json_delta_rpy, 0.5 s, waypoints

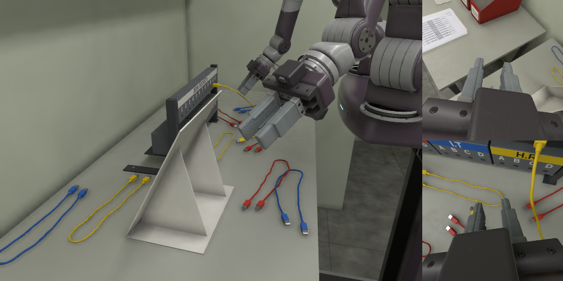R 482 -299 190, 58 27 -77, 39 -92 -2, 27. L 320 525 364, 55 64 -53, 76 -65 -1, 29. Base. Camera 263 987 563, 24 -88 -41, -97 -26 -1

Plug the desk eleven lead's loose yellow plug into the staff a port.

{"right": {"position": {"x": -49.8, "y": 42.5, "z": -125.4}, "rotation": {"roll": 0.8, "pitch": -4.9, "yaw": 25.4}}, "left": {"position": {"x": 0.1, "y": -0.2, "z": 0.1}}}
